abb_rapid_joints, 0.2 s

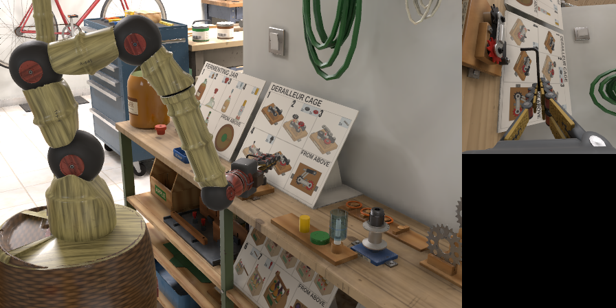R joints 6 -17 83 95 125 78 -75, 547 173 125, 68 74 -2, 1 1 100, 4. Torso joints 61. Base. Camera 155 -1301 708, 17 92 -35, 98 -19 -1
MoveAbsJ [5.7,-16.8,82.9,95.1,125.1,78.1,-74.7], vmax, fine, tool0;
g_MoveTo 3.9;
Set_torso [60.9];
Set_base [0.0,0.0,0.0];

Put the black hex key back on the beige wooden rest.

MoveAbsJ [5.9,-17.7,82.2,95.6,124.3,77.8,-74.7], vmax, fine, tool0;
g_MoveTo 0.0;
